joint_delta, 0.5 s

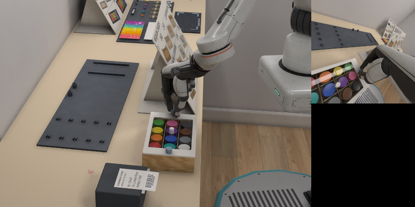R joints -39 27 106 -64 77 108, 548 203 83, 3 -4 -100, 40 -92 4, 2, tips 22 50 176, 23 83 178, 10 64 89, -14 61 80, -31 60 72. Torso joints 524. Base. Camera 801 1549 859, -13 -86 -49, -99 13 2

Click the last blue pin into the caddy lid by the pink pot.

R500498501501502496502t500499500i500502500m500500500r500500500l501500500 B500500500
